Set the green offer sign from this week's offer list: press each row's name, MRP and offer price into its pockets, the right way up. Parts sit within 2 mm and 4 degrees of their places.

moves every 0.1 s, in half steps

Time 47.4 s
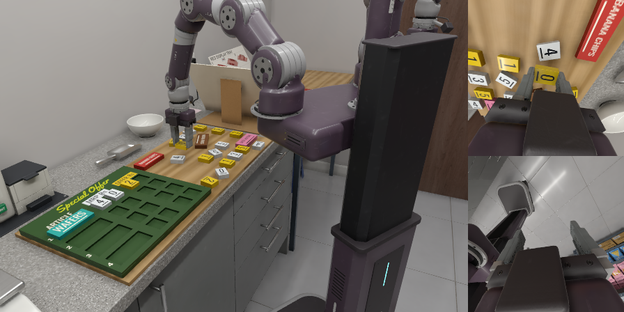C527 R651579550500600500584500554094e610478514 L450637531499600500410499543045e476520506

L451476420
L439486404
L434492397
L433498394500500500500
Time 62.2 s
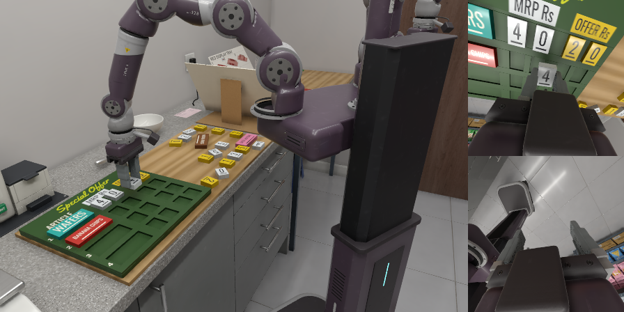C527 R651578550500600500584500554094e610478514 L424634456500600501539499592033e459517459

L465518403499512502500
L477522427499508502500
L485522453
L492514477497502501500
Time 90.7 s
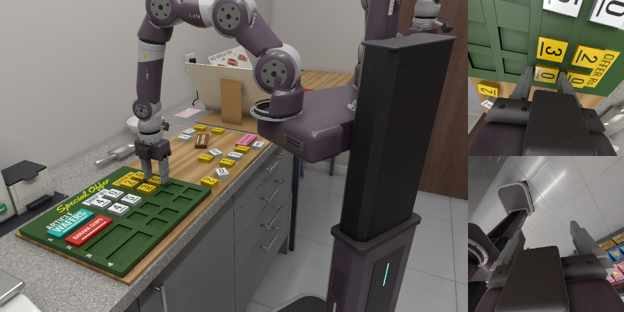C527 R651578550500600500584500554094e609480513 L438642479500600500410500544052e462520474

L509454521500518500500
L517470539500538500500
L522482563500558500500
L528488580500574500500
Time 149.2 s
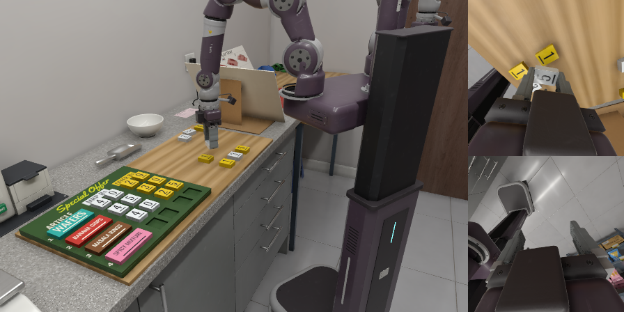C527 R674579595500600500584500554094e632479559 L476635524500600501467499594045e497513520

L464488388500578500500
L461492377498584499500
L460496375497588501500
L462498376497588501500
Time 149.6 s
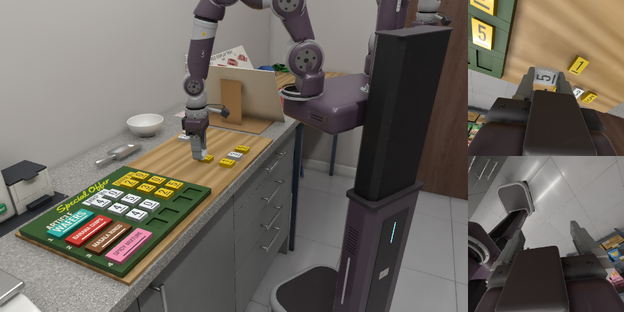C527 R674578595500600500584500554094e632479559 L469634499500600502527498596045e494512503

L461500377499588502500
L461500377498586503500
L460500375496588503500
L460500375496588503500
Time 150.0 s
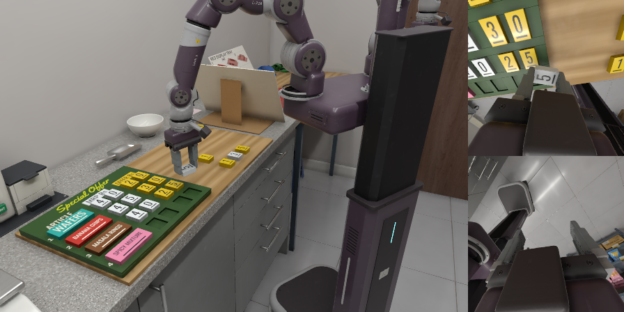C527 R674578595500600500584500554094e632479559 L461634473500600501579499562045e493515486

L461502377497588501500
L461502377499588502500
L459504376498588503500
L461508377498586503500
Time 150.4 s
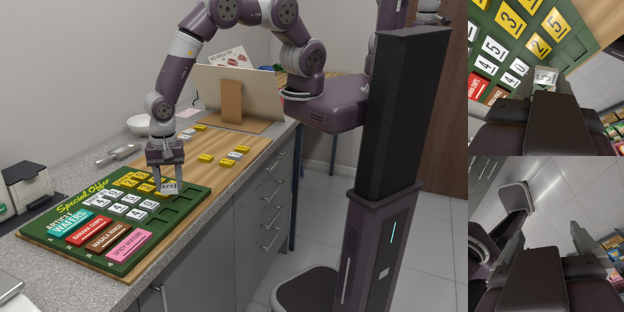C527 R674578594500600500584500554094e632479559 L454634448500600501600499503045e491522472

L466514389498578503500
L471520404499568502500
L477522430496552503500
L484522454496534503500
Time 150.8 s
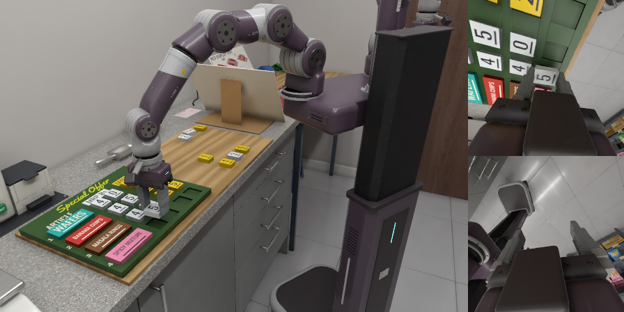C527 R674578594500600500584500554094e632479559 L448638429501600501592500460045e489534461

L494514478499518502500
L499504493499506502500
hold
L501498503
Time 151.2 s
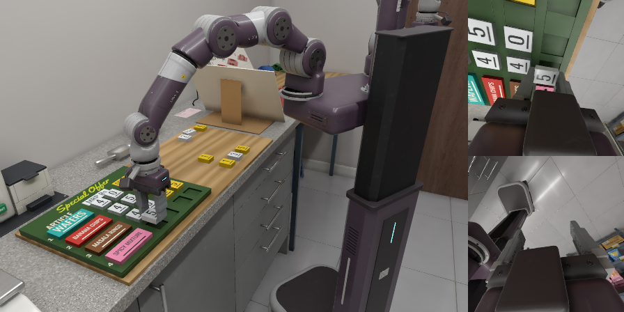C527 R674578594500600500584500554094e632479559 L448639427500600500590500456045e489537460

L503500504
L508506502
L513510501
L512508502
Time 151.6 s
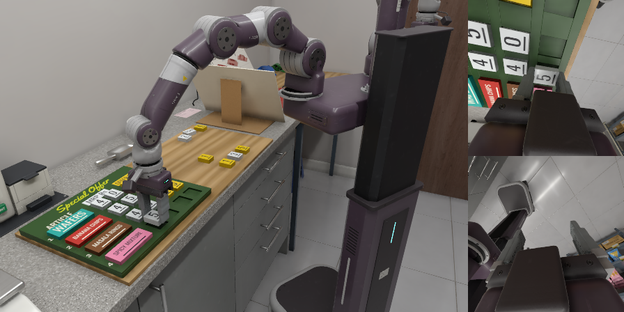C527 R674578594500600500584500554094e632479559 L450641427500600500590500456045e489537459

L507506504
L503508502
L502512501
L500514500
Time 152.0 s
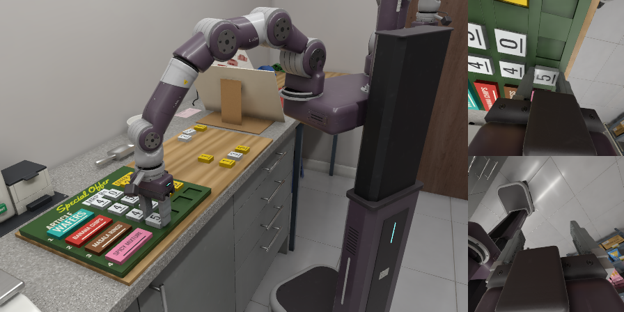C527 R674578594500600500584500554094e632479559 L450644428500600500590500456045e489539459

L501512503
L501508503
hold
hold
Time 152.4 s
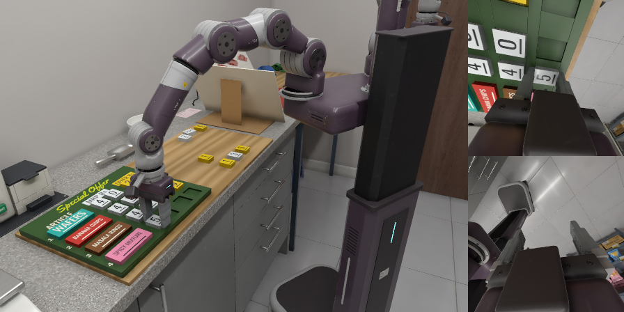C527 R674578595500600500584500554094e632479559 L450645428500600500590500456045e489540459

hold
L501502503501500498514
L501502503501500498507
hold
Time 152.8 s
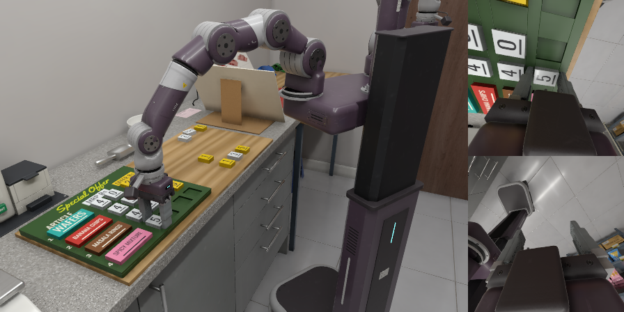C527 R674578594500600500584500554094e632479559 L450645428501600500590499456052e488541459

hold
L502494501
L502472501
L500450504
L502448522
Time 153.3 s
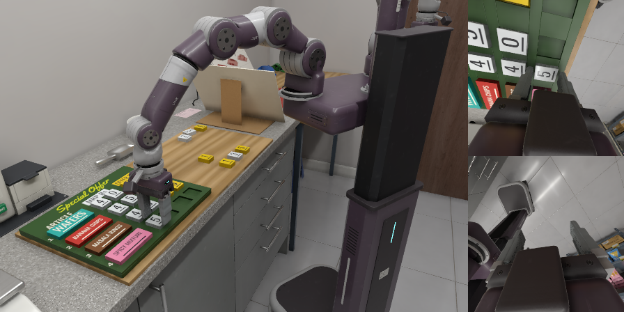C527 R673578594500600500584500554094e632479559 L450640428500600500590500456052e489536460

L503460543500502500489
L504476575500504500500
L502484602500506500500
L503490621500506500500
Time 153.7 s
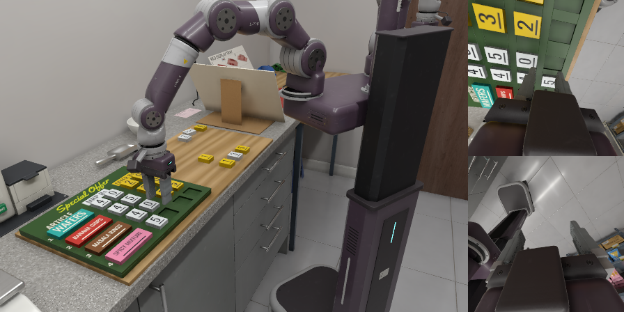C527 R674578594500600500584500554094e632479559 L450635442500600500589500454041e489527468

L505494631501508498500
L506496636501508498500
L506498636501508498500
L504498635503506499500
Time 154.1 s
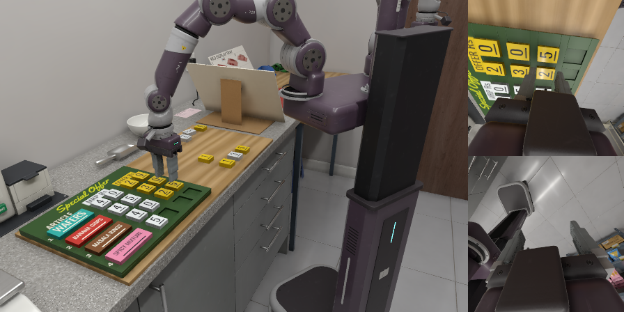C527 R674578595500600500584500554094e632479559 L450634469500600499586499449041e488521484

L504498635502508501500
L504498635502508501500
L504498635503508499500
L504500635503508499500
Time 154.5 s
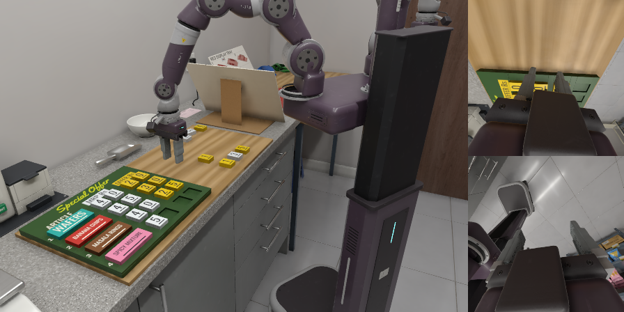C527 R674578595500600500584500554094e632479559 L449634497500600499583500444041e487518500

L505500634503508499500
L504500635503506499500
L504500635503506499500
L504500635502508501500
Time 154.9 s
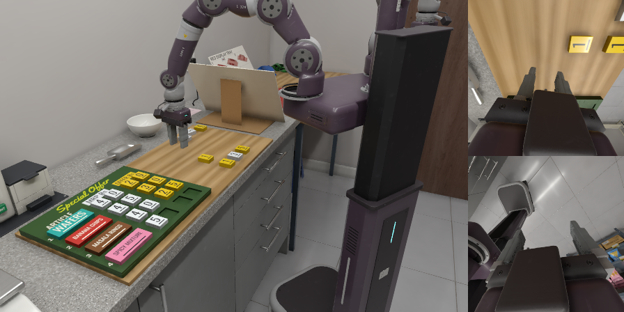C527 R674578595500600500584500554094e632479559 L449634525500600499580499440041e487520518

L504498635502508501500
L504498635503508499500
L504500635503508499500
L504504635503508499500
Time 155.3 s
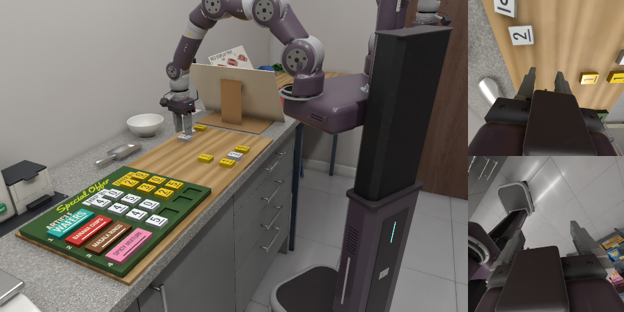C527 R674578595500600500584500554094e632479559 L449634553500600499577499436041e489524534

L505508631503508499500
L505516622502506501500
L505522606502506501500
L503526577
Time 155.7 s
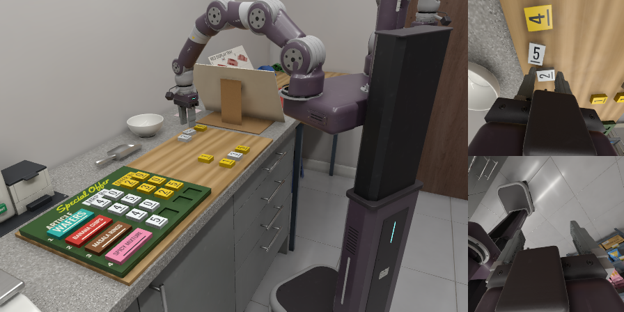C527 R674578595500600500584500554094e632479559 L449637578500600499574499432041e491534548

L501526551503504499500
L501516526
hold
hold
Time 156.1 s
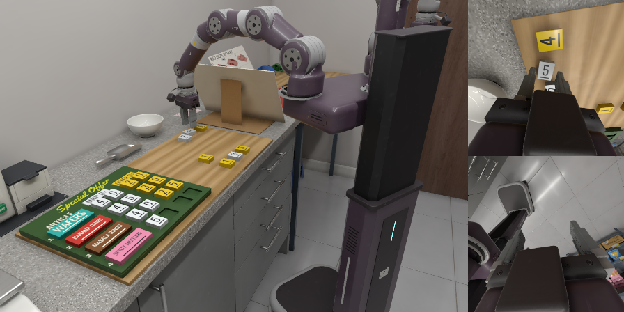C527 R674578595500600500584500554094e632479559 L449640585501600499572499431041e491540552

hold
hold
hold
hold
L500498496
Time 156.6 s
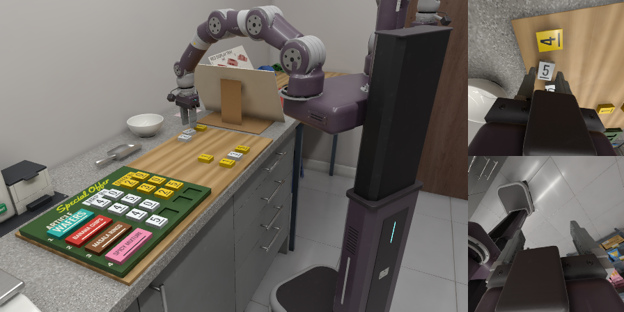C527 R674578595500600500584500554094e632479559 L449641585501600500572499431041e491540552

hold
hold
hold
L499514497
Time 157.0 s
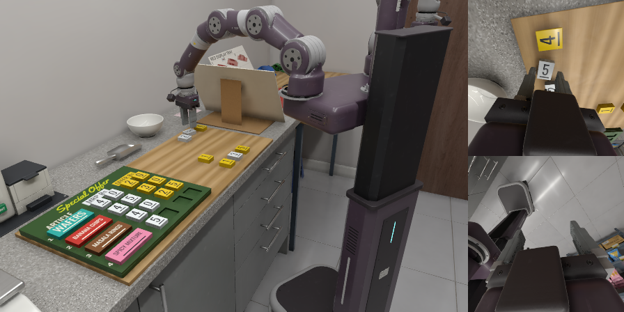C527 R674578595500600500584500554094e632479559 L449641585500600500572500431041e491540551

L498528495
L498534495
L499528497
L501516498
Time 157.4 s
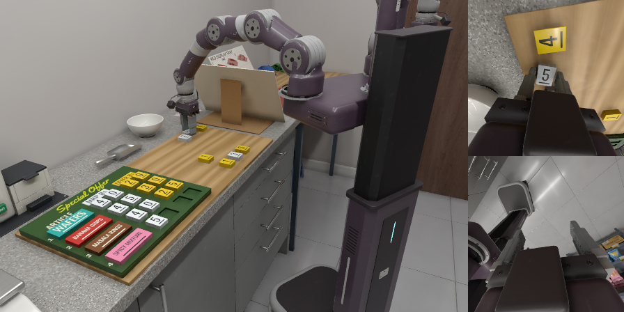C527 R674578595500600500584500554094e632479559 L449648584501600500572499431041e490545552

L501502498501500503460
hold
hold
L501498498
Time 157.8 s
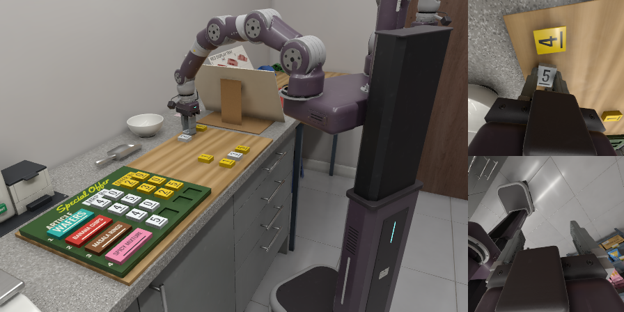C527 R674578595500600500584500554094e632479559 L449647584500600500572500431033e490545552

L501494498
L501474498
L500452496
L500442479500494500500
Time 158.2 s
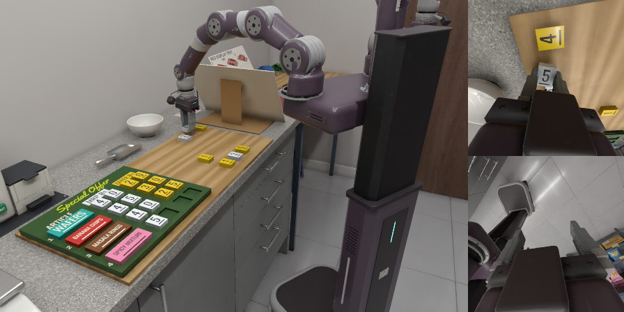C527 R674578595500600500584500554094e632479559 L449641584499600500573501431033e490541551

L501444457499484497500
L504458424499472497500
L503474396498462499500
L503484376498456499500
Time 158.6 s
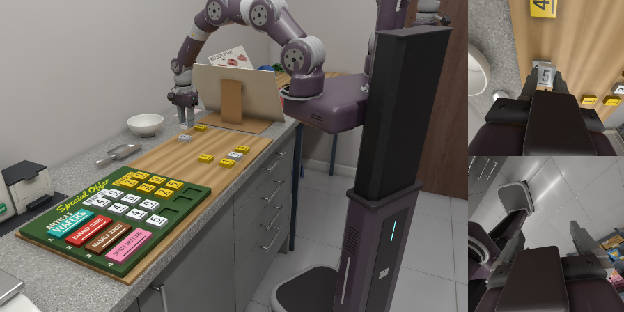C527 R674578595500600500584500554094e632479559 L449634567500600501586501449033e491529543

L502490366498452499500
L502494361498450499500
L503496360498448499500
L505498361498448499500
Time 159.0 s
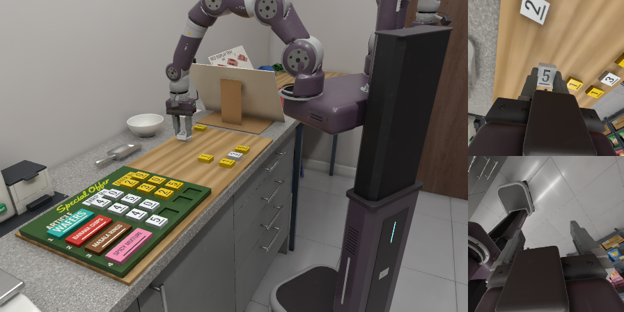C527 R674578595500600500584500554094e632479559 L451633538500600501598500482033e489520527

L504500362498448499500
L504500362497448498500
L504498362496450500500
L504500362497450501500
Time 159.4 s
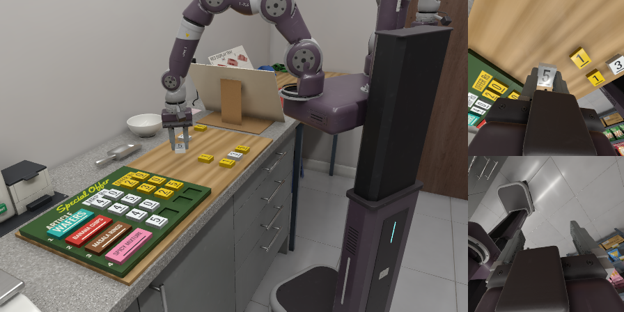C527 R674578595500600500584500554094e632479559 L452633510500600501598500519033e488517510

L504500362498448499500
L502500361498448499500
L502498361498448499500
L502500361497450501500
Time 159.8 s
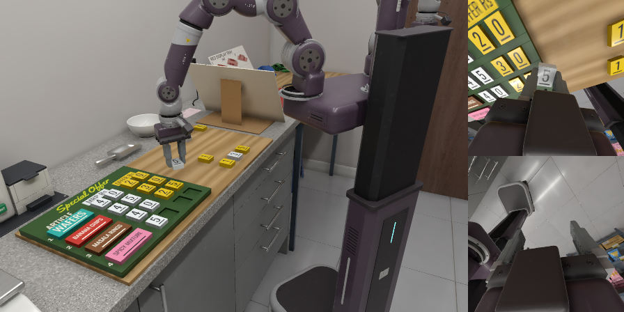C527 R674578595500600500584500554094e632479559 L453633482500600502585499553033e489517492

L504500362496450500500
L503504364497450498500
L502506366498450499500
L502514377498454499500
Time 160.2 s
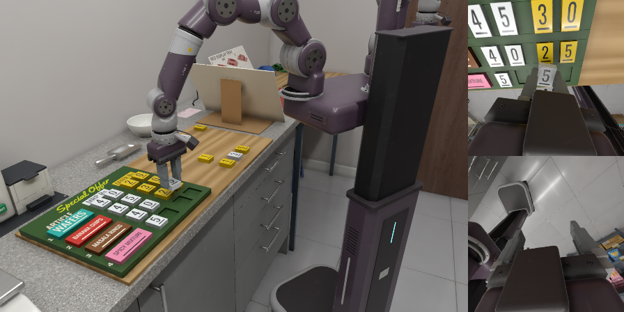C527 R674578594500600500584500554094e632479559 L455634454500600501561499579033e490521475

L503518392497460501500
L503524421497470501500
L502522448497480501500
L500514475497488501500
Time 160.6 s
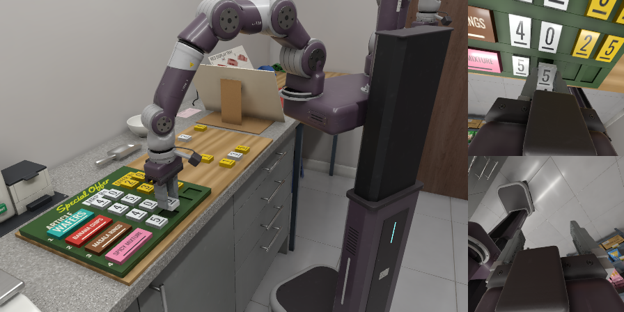C527 R674578594500600500584500554094e632479559 L455639439500600501544499590033e491528465

hold
hold
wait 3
L501498503
hold
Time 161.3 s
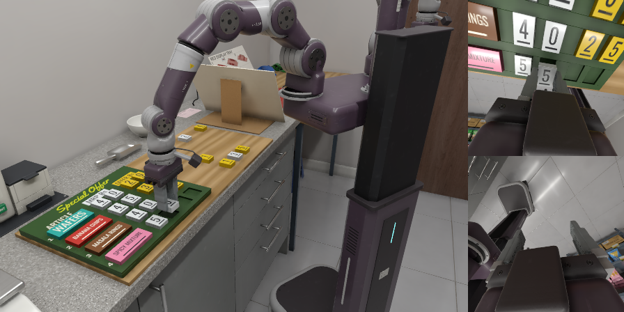C527 R674578594500600500584500554094e632479559 L455639438500600500543500590033e491529465

hold
hold
L500510504
L500520504
L500522504
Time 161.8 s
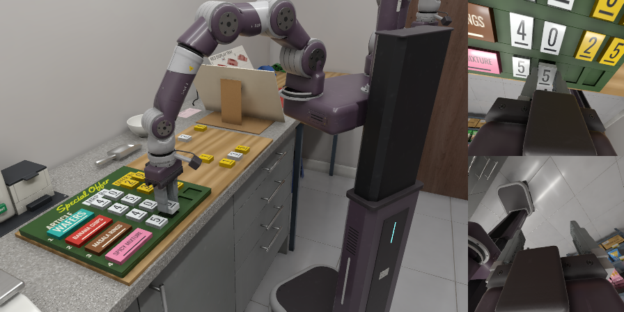C527 R674578594500600500584500554094e632479559 L455641439500600500543500590033e490530465

L501518503
L501514503
L502512501
hold
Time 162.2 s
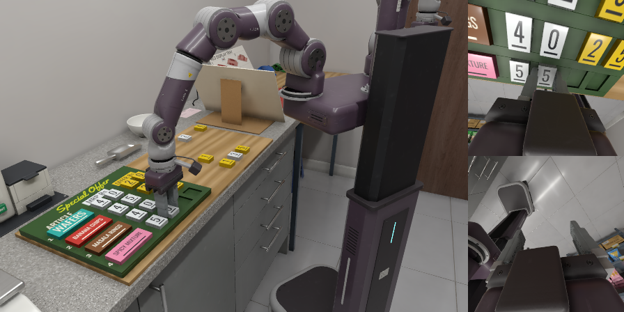C527 R674578594500600500584500554094e632479559 L455645439500600500544500590033e490533464

L503502504
hold
hold
L503502504501500498514
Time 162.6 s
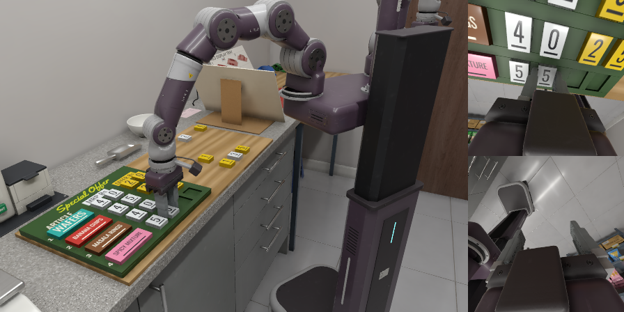C527 R674578594500600500584500554094e632479559 L455645439499600500544500590033e490533464

L503502504501500498507
hold
hold
L499484502
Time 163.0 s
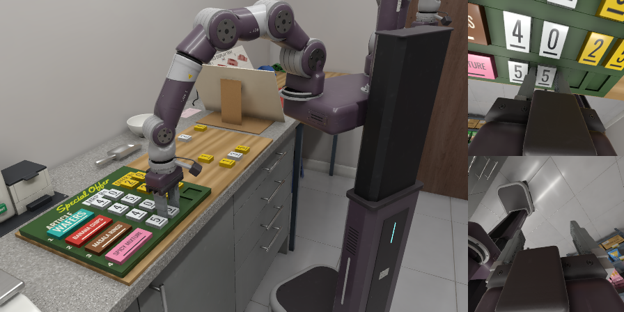C527 R674578594500600500584500554094e632479559 L455645439500600500543500590040e489534464

L499460502
L500446512
L504454530
L506468558
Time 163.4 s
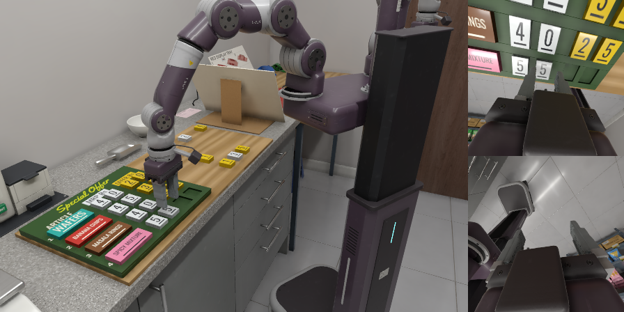C527 R674578594500600500584500554094e632479559 L455637441500600500543500590040e491526467

L506480588
L508488612
L508492628
L509494636
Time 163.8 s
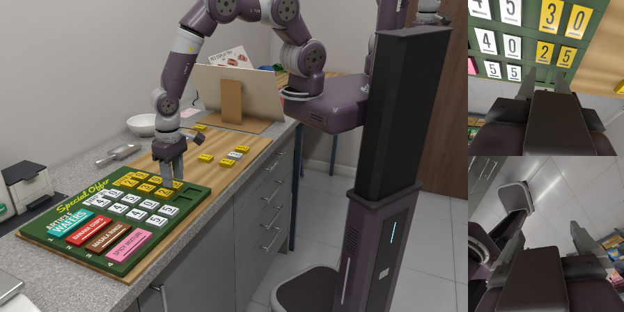C527 R674578594500600500584500554094e632479559 L456634463500600500544500590040e490519479

L509496636501500498500
L509498636
L509500636
L509500636
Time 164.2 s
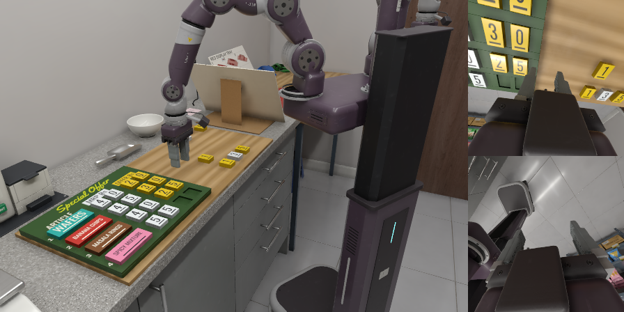C527 R674578595500600500584500554094e632479559 L456634491500600499543501590040e489516497

L511500637
L509498636
L509498636
L509500636
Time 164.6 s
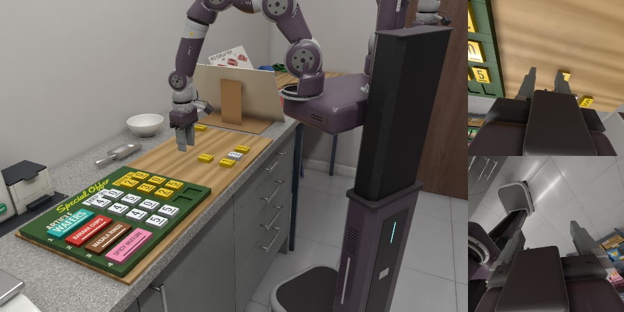C527 R674578595500600500584500554094e632479559 L457634519500600499543501590040e490516514

L511500637
L509500636
L509500636
L509500636
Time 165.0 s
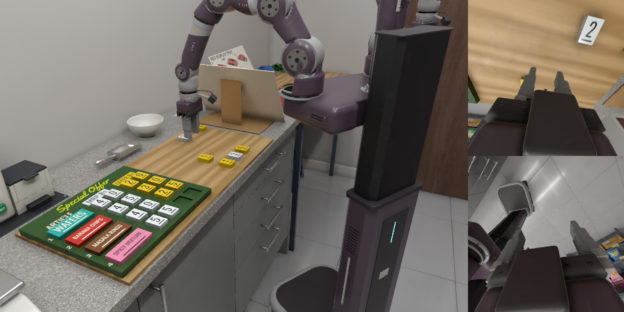C527 R674578595500600500584500554094e632479559 L458634547500600499543501590040e492519531

L509500636503502499500
L509502636
L509504636
L508510628
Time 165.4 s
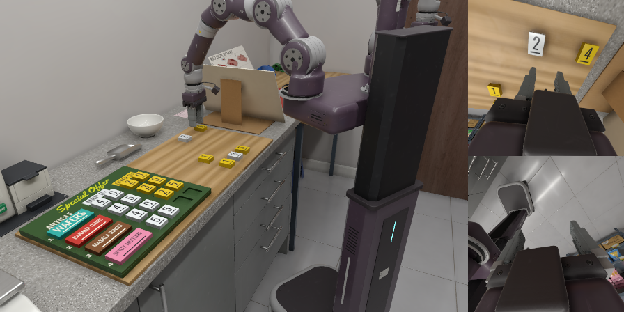C527 R674578595500600500584500554094e632479559 L459634575500600499544501590040e495526547

L507518614
L505524592
L505524565
L503520536
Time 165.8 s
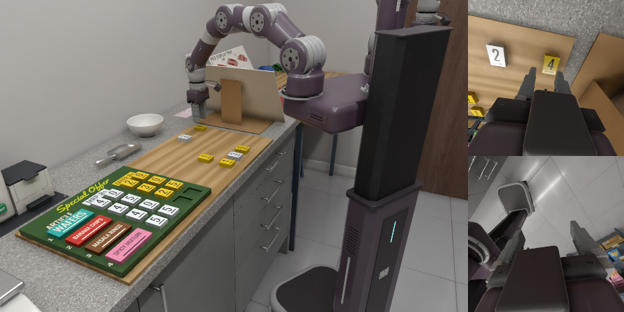C527 R674578595500600500584500554094e632479559 L459638595500600499544501590040e497538557

L501510514
hold
hold
L501498498500500500500
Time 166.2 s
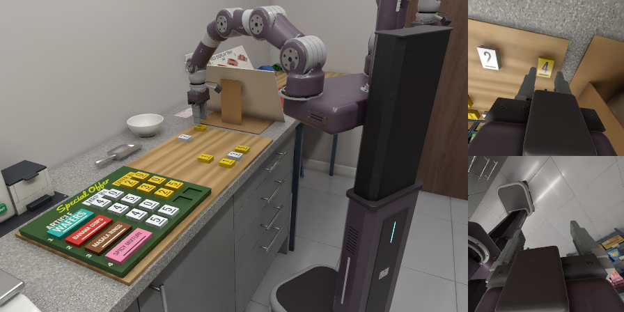C527 R674578595500600500584500554094e632479559 L459640597500600500544500590040e497540558

hold
hold
L497516496
L496530495
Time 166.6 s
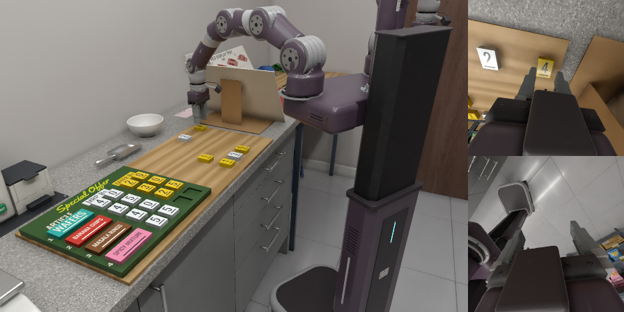C527 R674578595500600500584500554094e632479559 L459641597500600500544500590040e497541558

L496536495500498500500
L499528497
L502518497
L501504498502500501460
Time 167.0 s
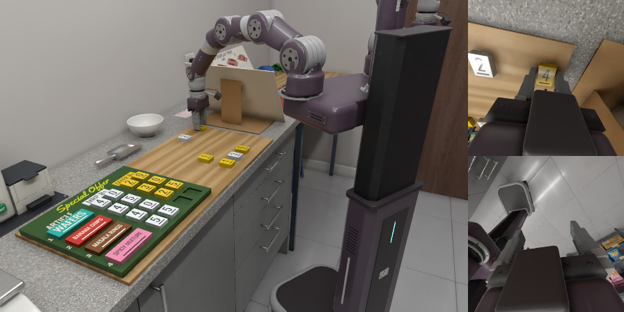C527 R674578595500600500584500554094e632479559 L459647597500600500543500590040e496546559

L501498498
hold
hold
L501494498
